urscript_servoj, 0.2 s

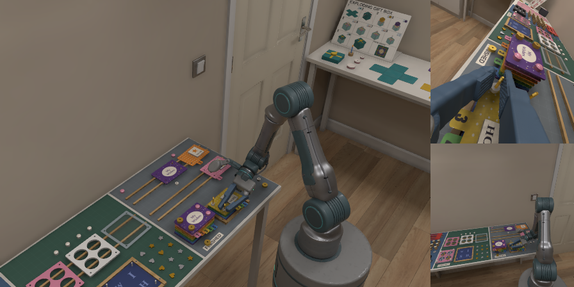R joints 36 30 135 68 70 6, 409 -11 860, 31 85 -43, 95 -27 15, 13. Torso joints 58. Base. Camera 90 1227 2148, 22 -76 -61, -95 -31 4
servoj([0.6348, 0.5149, 2.3572, 1.1814, 1.2186, 0.1061])
rq_move(218)
set_torso([0.058])
set_base([0.000, 0.000, 0.0000])

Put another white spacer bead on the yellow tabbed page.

servoj([0.6375, 0.5328, 2.3571, 1.1887, 1.2136, 0.0804])
rq_move(176)
set_base([0.000, 0.000, -0.0001])
